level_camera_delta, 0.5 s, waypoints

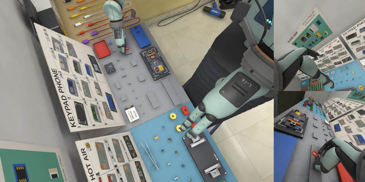R -68 795 508, 17 98 -1, -6 0 -100, 4, tips 15 26 90, 15 50 91, 6 36 60. L 119 336 83, 0 100 0, 71 0 70, 81, tips 13 10 103, 18 -89 104, 3 -90 105. Base. Camera 799, -1 94 34, 100 1 0

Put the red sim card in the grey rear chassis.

R506465496501506500499t500501500i500499500m500500500 L500500500 B500500500
